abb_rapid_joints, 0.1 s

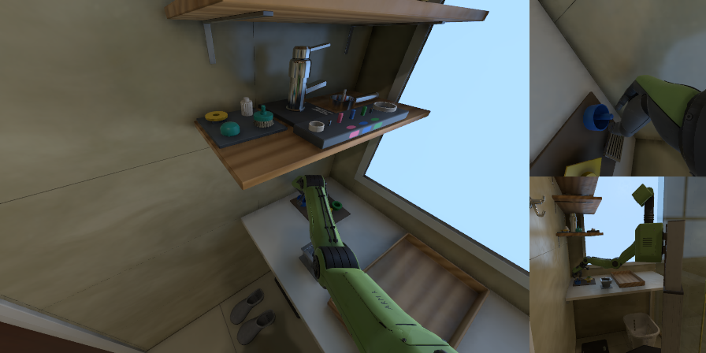R joints 45 0 54 -53 -44, 750 -182 79, 27 -41 -87, 83 55 0, 17, tips 15 24 124, 15 69 125, 6 43 74, -10 40 66. Torso joints 734. Base. Camera 136 0 680, 78 1 -63, 1 -100 0
MoveAbsJ [45.2,0.0,54.1,-53.2,-43.6], vmax, fine, tool0;
g_MoveTo 17.1;
Set_thumb [14.6,24.0,124.1];
Set_index [15.2,68.7,125.4];
Set_middle [6.3,43.5,74.4];
Set_ring [-10.2,40.2,66.3];
Set_torso [734.1];
Set_base [0.0,0.0,0.0];

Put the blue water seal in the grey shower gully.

MoveAbsJ [44.8,0.2,52.8,-51.4,-43.6], vmax, fine, tool0;
g_MoveTo 10.4;
Set_thumb [15.6,29.0,124.1];
Set_index [15.2,63.7,125.3];
Set_middle [6.2,43.4,74.4];
Set_ring [-10.2,40.2,66.4];
Set_base [-0.1,0.0,0.0];
